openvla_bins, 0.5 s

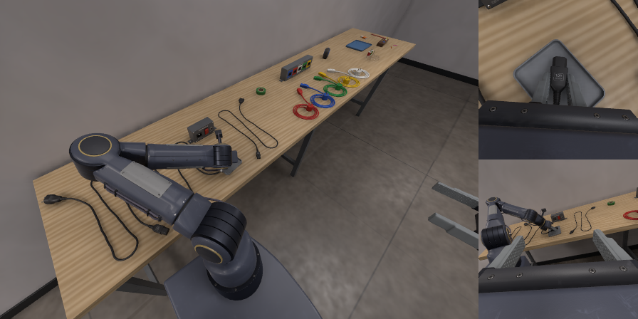R 430 93 390, -72 -49 48, 69 -43 59, 110. L -68 -4 803, -5 3 100, 100 -7 5, 24. Camera 648, 0 -62 -78

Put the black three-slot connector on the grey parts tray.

128 128 128 128 128 128 255 128 129 129 128 128 128 107
